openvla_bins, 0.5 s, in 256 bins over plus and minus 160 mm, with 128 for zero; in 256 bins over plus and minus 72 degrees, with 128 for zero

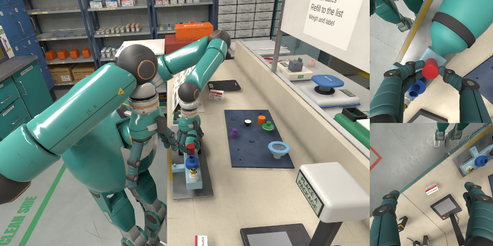R -74 92 545, 4 84 54, 51 -48 71, 126, tips 0 -75 146, 12 74 147, -12 74 147. L 23 94 911, 5 85 52, 82 -33 46, 24, tips 0 21 146, 12 -20 147, -12 -20 147. Base. Camera 694, -5 -84 -54

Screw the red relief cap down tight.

128 128 128 128 128 128 255 128 128 128 128 128 128 128 128 128 128 129 127 132 197 173 16 128 122 126 128 133 127 128 132 126 128 128 128
